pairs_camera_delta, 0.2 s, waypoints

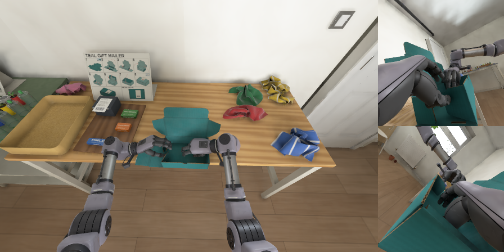R 5 146 756, -41 41 82, -91 -24 -34, 40, tips 16 22 120, 23 76 125, 5 77 126, -11 40 66, -27 37 60. L -109 121 712, 86 35 37, -50 73 47, 46, tips 15 -16 124, 23 -77 125, 5 -77 125, -11 -41 66, -27 -37 59. Base. Head 0 52. Camera 1529, 0 -62 -79

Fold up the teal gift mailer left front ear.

R: position x=+1 y=+11 z=+3 rotation rx=-0.8 ry=-0.1 rz=+0.1 grip=+17 thumb thumb_x=+4 thumb_y=-17 thumb_z=+2 index index_x=+0 index_y=+0 index_z=+0 middle middle_x=+0 middle_y=+0 middle_z=+0 ring ring_x=+0 ring_y=+1 ring_z=+0 little little_x=+0 little_y=+1 little_z=-1 | L: position x=+25 y=+19 z=-8 rotation rx=-0.1 ry=-0.1 rz=-0.1 grip=-1 thumb thumb_x=+0 thumb_y=-1 thumb_z=+0 index index_x=+0 index_y=-1 index_z=+0 middle middle_x=+0 middle_y=+0 middle_z=+0 ring ring_x=+0 ring_y=+0 ring_z=+0 little little_x=+0 little_y=+0 little_z=+0 | base forward=+0 left=+0 turn_left=+0.0 | head pan=+0.4 tilt=+0.4
